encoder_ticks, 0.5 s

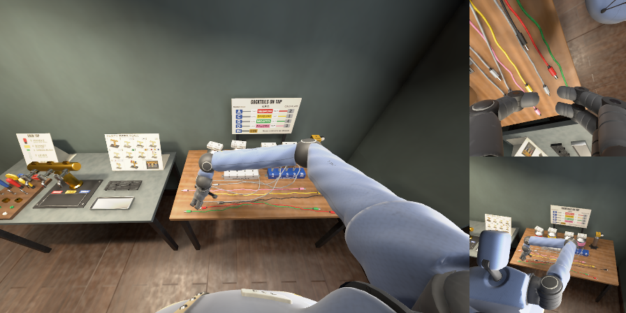R joints 67 15 -97 99 -66 -35 18, 659 152 124, 22 20 -96, -84 54 -8, 27, tips 0 -25 159, 15 24 160, -15 24 160. Torso joints 931. Base. Camera 140 -10 971, 71 -5 -70, -8 -100 0
2810,2218,949,3180,1301,1650,2253,27,0,-25,159,15,24,160,-15,24,160,931,0,0,2048

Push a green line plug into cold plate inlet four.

2852,2020,860,2965,1223,1828,2061,27,0,-26,159,15,25,160,-15,24,160,931,0,0,2048
